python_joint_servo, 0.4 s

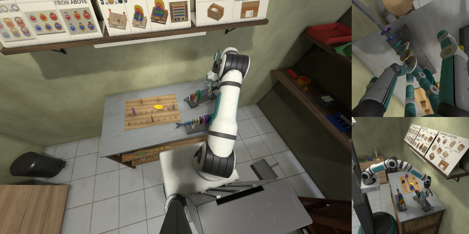R joints 27 56 66 2 60 -130, 663 -296 167, -1 4 -100, -21 98 4, 2, tips 0 -8 146, 90 -29 145, 6 7 148, -6 7 148, -89 -29 145. Torso joints 766. Base. Head -14 59. Camera 9 168 897, 50 -12 -86, -24 -97 0
arm.servo_j([0.468, 0.972, 1.154, 0.037, 1.046, -2.270])
arm.gripper.move(0.002)
arm.move_thumb(0.000, -0.008, 0.146)
arm.move_index(0.090, -0.029, 0.145)
arm.move_middle(0.006, 0.007, 0.148)
arm.move_ring(-0.006, 0.007, 0.148)
arm.move_little(-0.089, -0.029, 0.145)
torso.move(0.766)
base.move(0.000, 0.000, 0.000)
head.move(-0.243, 1.032)

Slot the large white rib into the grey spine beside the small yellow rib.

arm.servo_j([0.468, 0.985, 1.146, 0.035, 1.045, -2.269])
arm.gripper.move(0.000)
arm.move_thumb(0.000, -0.001, 0.142)
arm.move_index(0.089, -0.029, 0.145)
arm.move_middle(0.000, 0.001, 0.143)
arm.move_ring(0.000, 0.001, 0.143)
